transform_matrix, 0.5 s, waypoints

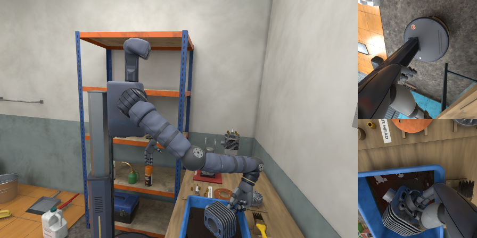R 474 -367 104, -84 -36 -40, 37 16 -92, 0, tips 13 41 122, 22 56 125, 5 56 126, -10 43 56, -22 42 51. L 199 150 119, 26 -88 -40, 57 -20 80, 96, tips 15 12 123, 21 -106 124, 4 -106 125, -13 -107 122, -28 -104 102. Base. Camera 117 -969 602, 20 96 -18, 98 -19 5
right matrix: -0.395 0.370 -0.841 0.474 0.919 0.160 -0.361 -0.367 0.000 -0.915 -0.403 0.104; gripper: 0.000; thumb: 0.013 0.041 0.122; index: 0.022 0.056 0.125; middle: 0.005 0.056 0.126; ring: -0.010 0.043 0.056; little: -0.022 0.042 0.051
left matrix: 0.780 0.570 0.259 0.199 0.437 -0.199 -0.877 0.150 -0.448 0.797 -0.404 0.119; gripper: 0.096; thumb: 0.015 0.012 0.123; index: 0.021 -0.106 0.124; middle: 0.004 -0.106 0.125; ring: -0.013 -0.107 0.122; little: -0.028 -0.104 0.102
base: 0.000 0.000 0.000

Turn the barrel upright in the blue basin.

right matrix: -0.395 0.370 -0.841 0.474 0.919 0.160 -0.361 -0.366 0.001 -0.915 -0.403 0.108; thumb: 0.020 0.077 0.099; index: 0.020 0.038 0.116; middle: 0.005 0.034 0.112; little: -0.021 0.041 0.052
left matrix: 0.780 0.569 0.259 0.199 0.437 -0.199 -0.877 0.150 -0.448 0.798 -0.404 0.119
